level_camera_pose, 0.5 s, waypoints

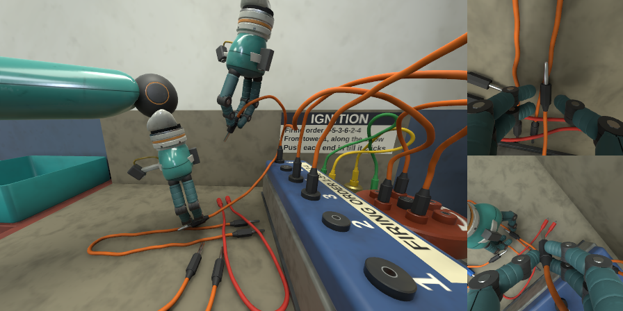R 3 3 347, -20 95 24, 64 -6 77, 4, tips 0 -13 145, 12 8 146, -12 7 146. L -86 193 297, 20 98 6, -26 0 97, 21, tips 0 19 145, 12 -19 146, -12 -19 146. Base. Head -4 13. Camera 1071, 0 23 97, 100 0 0
R501501337480595524564494577004t500500500i500500500m500500500 L478548324520598506474500597021t500500500i500500500m500500500 B500500500 E500500

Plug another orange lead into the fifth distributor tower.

R501500337480595525564494577000t500515493i500488495m500483492 L479555325520598506474500596023t500502501i500499501m500499501
